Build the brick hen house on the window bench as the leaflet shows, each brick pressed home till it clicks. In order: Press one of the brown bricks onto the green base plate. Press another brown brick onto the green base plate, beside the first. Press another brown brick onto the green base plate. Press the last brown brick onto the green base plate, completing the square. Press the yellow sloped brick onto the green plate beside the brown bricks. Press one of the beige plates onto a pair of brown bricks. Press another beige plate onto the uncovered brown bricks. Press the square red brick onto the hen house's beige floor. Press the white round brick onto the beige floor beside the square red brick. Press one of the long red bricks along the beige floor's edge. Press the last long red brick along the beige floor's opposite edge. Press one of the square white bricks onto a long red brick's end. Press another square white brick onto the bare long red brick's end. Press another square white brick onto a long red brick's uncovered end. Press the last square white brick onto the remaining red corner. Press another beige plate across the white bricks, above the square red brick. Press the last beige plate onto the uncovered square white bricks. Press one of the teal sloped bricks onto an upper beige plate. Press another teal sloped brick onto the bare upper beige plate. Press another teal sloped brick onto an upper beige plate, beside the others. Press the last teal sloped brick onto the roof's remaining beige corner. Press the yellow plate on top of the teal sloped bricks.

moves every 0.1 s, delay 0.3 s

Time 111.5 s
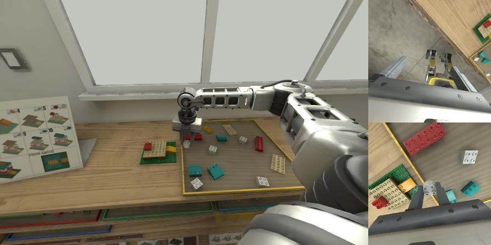C535 R493598344500600500599500483030e560537328 L408519257500600500584500554110e401477186 E467535

R462503503501492501500
R475506502501494501500
R486507501500496500500
R494506501
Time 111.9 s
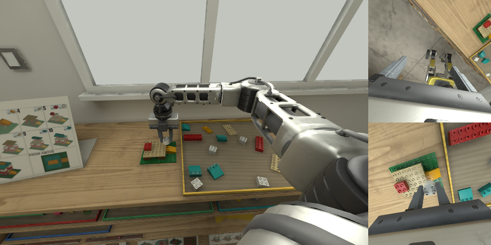C535 R472596346500600499600500501030e541537331 L408519257500600500584500554110e401477186 E467535

R497503501e496496500
R499501501e499495500
Re500498500
hold
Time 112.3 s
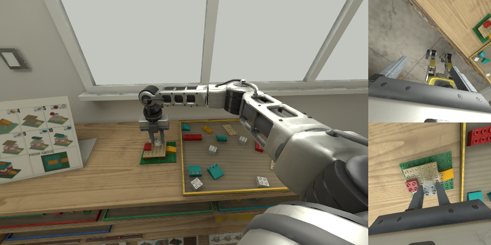C535 R467599347501600499600499506030e536538330 L408519257500600500584500554110e401477186 E467535

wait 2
R500503500
R500506501
R500511501
R500515500
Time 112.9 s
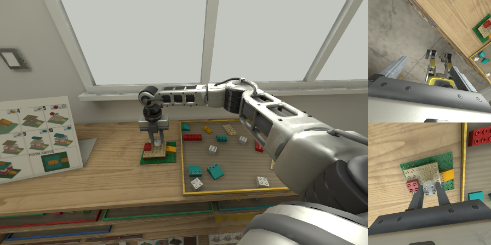C535 R466599347500600500600500506030e536537331 L408519257500600500584500554110e401477186 E467535

R500513500
R500507500
R501503501500500501500
hold
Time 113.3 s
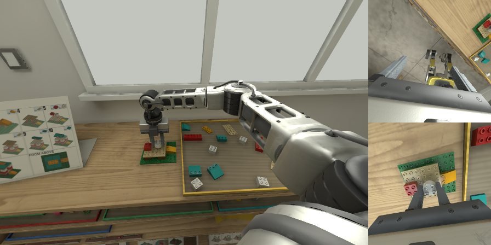C535 R466604347501600500600499506030e536540330 L408519257500600500584500554110e401477186 E467535

R500501501
R498501500
R498501499
R499501498
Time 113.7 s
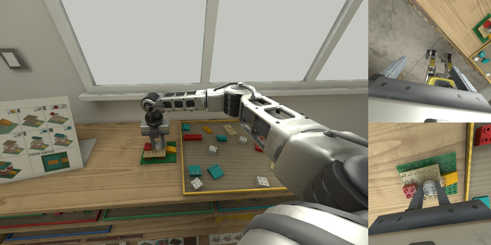C535 R467605347500600500600501506030e536540330 L408519257500600500584500554110e401477186 E467535

R501501498
R503501499
R502501501
R500502502
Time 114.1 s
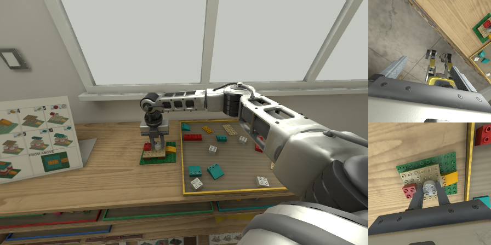C535 R466605347500600500600500506030e536540330 L408519257500600500584500554110e401477186 E467535

R499505501
R499508500
R499510500
R499511500
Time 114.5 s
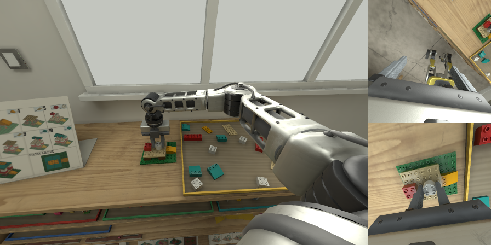C535 R467605347500600499600500506030e536540331 L408519257500600500584500554110e401477186 E467535

hold
R499511500500500500500
hold
hold
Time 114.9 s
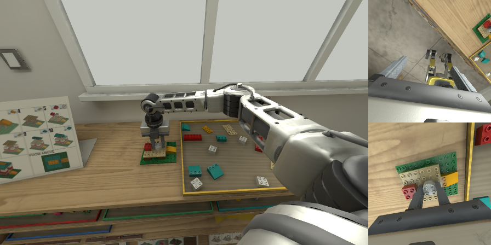C535 R466606347500600500600500506030e536541331 L408519257500600500584500554110e401477187 E467535

R499506500
R499502500
R499499500
R500497500
hold
R499497500
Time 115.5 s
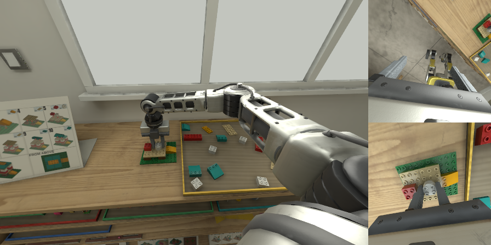C535 R466606347500600500600500506030e536540330 L408519257500600500584500554110e401477186 E467535

hold
hold
R500501500
R500503500500500500514
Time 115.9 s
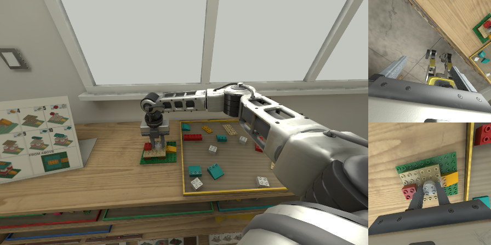C535 R466605347500600500600500506030e536540330 L408519257500600500584500554110e401477186 E467535

R500503500500500500507
hold
hold
hold
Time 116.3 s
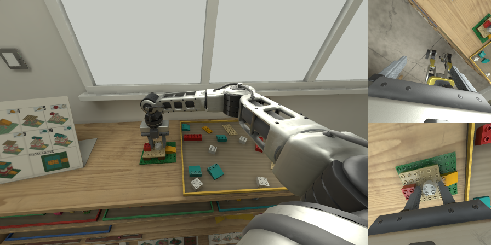C535 R466606347500600500600500506037e536541330 L408519257500600500584500554110e401477186 E467535

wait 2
R501491500
R503482500500501500500
R512476501500504500500
R525477502500508500540
R539485504500513500540
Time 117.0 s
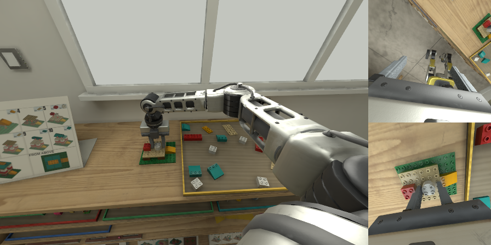C535 R467603347500600500600500506037e537539330 L408519257500600500584500554110e401477186 E467535

R549495505500518500540
R554500505499522500540
R555501505499525500500
R554502504500527499500
